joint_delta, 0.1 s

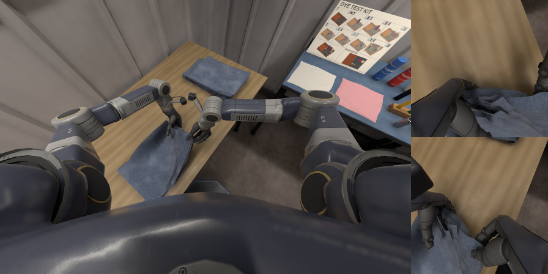R joints 20 66 -104 96 65 -64 130, 358 73 940, -37 66 -65, 53 -42 -73, 6, tips 15 33 126, 22 54 127, 4 54 127, -13 48 122, -28 49 110. L joints 34 61 -96 64 79 -83 13, 415 169 880, -77 13 -63, -56 34 76, 96, tips 15 12 123, 21 -106 124, 4 -106 126, -13 -107 121, -28 -105 102. Torso joints 699. Base. Head 0 66. Camera 94 1 1536, 41 0 -91, 0 -100 0

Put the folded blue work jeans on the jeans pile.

R502501500501500500499494t502525491i498485494m500492495r500500500l500501500 L511498495511498492504500t500500501i501500500m500500500r500500500l500500500 B500500500
